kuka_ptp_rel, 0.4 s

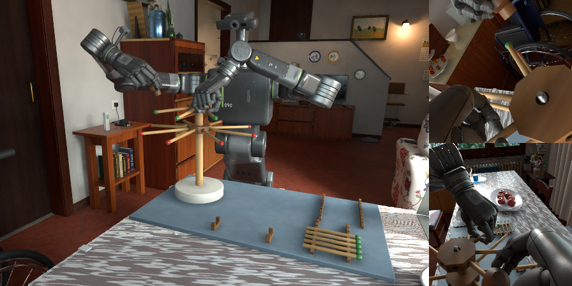R joints 99 44 -68 64 136 -94 -13, 490 -201 409, -51 40 -76, 53 84 8, 30, tips 15 25 125, 24 70 125, 6 69 126, -10 43 56, -22 42 51. L joints 94 24 -67 98 80 -78 23, 481 -19 320, -1 0 -100, -63 78 0, 0, tips 18 -36 105, 19 -56 107, 6 -45 63, -10 -43 56, -21 -39 53. Torso joints 270. Base. Camera 1423 279 476, -93 -27 -24, -28 96 1

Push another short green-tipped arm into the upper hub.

R: GRIP(15.0)
L: GRIP(2.2)
L: SET_thumb({thumb_x -0.6, thumb_y 7.7, thumb_z 2.2})
L: SET_index({index_x -1.2, index_y -7.5, index_z 3.3})
L: SET_little({little_x -1.1, little_y 0.0, little_z -0.9})
